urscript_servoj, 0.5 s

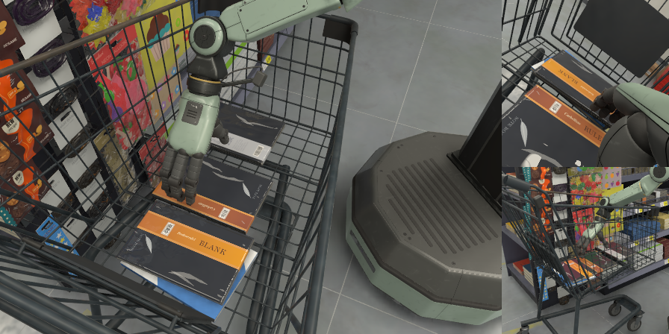R joints 21 41 23 40 -57 -86, 688 -110 553, -5 0 -100, 71 71 -3, 115, tips 19 -26 140, 27 139 141, 5 139 141, -17 140 136. Torso joints 534. Camera 793 431 1227, -22 -59 -78, -94 35 0
servoj([0.3682, 0.7199, 0.3959, 0.6938, -0.9952, -1.4964])
rq_move(0)
set_thumb([0.019, -0.026, 0.140])
set_index([0.027, 0.139, 0.141])
set_middle([0.005, 0.139, 0.141])
set_ring([-0.017, 0.140, 0.136])
set_torso([0.534])

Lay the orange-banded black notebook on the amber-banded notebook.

servoj([0.3532, 0.6655, 0.4650, 0.6763, -0.9909, -1.4615])
set_thumb([0.020, -0.021, 0.143])
set_index([0.027, 0.135, 0.143])
set_middle([0.005, 0.137, 0.142])
set_ring([-0.016, 0.139, 0.138])
